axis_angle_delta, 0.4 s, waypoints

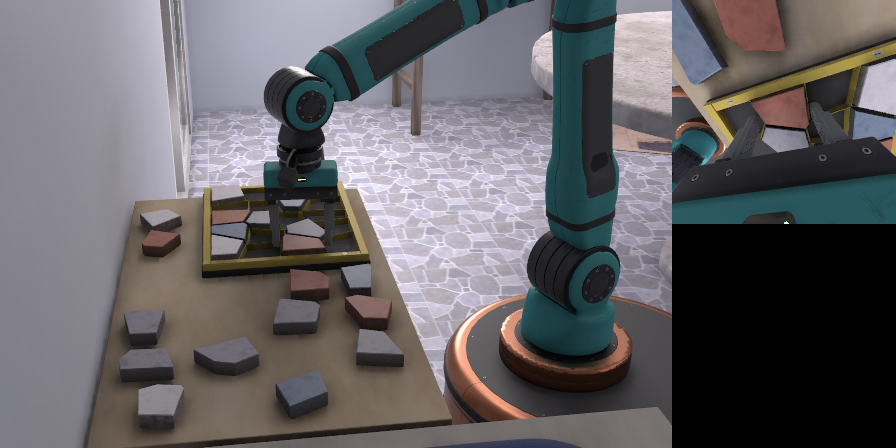R 580 257 837, 0 0 -100, 100 3 0, 71. Camera 548 1505 1423, -2 -91 -41, -100 2 -1

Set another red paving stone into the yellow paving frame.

position: 0.0 0.5 1.8
